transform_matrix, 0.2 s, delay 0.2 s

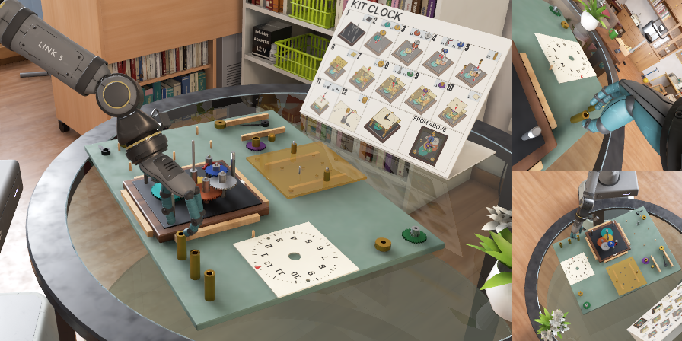R 505 -218 80, 0 0 -100, 70 -71 0, 28, tips 13 19 105, 20 59 105, 6 59 105. Base. Camera 497 -1064 649, 13 86 -49, 99 -13 3
matrix: 0.714 0.700 -0.001 0.505 0.700 -0.714 -0.001 -0.218 -0.002 0.000 -1.000 0.080; gripper: 0.028; thumb: 0.013 0.019 0.105; index: 0.020 0.059 0.105; middle: 0.006 0.059 0.105
base: 0.000 0.000 0.000

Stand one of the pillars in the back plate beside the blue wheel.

matrix: 0.714 0.700 0.000 0.505 0.700 -0.714 -0.001 -0.218 -0.001 0.001 -1.000 0.057; thumb: 0.013 0.019 0.104; middle: 0.006 0.060 0.105
